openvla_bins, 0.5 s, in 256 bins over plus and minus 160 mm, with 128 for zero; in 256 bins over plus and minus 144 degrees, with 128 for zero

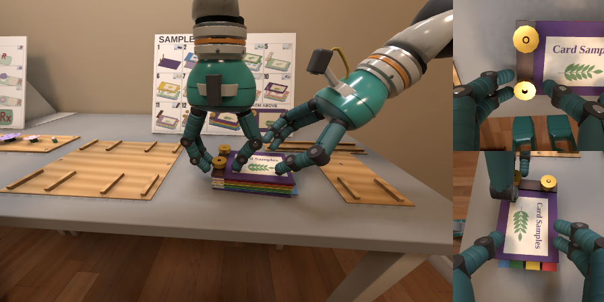R 88 1 260, -67 60 43, 3 -56 83, 59, tips 0 -39 146, 12 37 146, -12 38 147. L -8 18 254, 0 87 50, 98 9 -15, 32, tips 0 25 145, 12 -25 146, -12 -25 146. Base. Head -3 30. Camera 188, 0 -87 -50

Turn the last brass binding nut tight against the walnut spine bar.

128 128 128 128 128 128 201 128 118 128 128 139 128 128 139 128 128 128 128 128 128 128 70 128 129 128 128 128 128 128 128 128 128 128 128 128 128
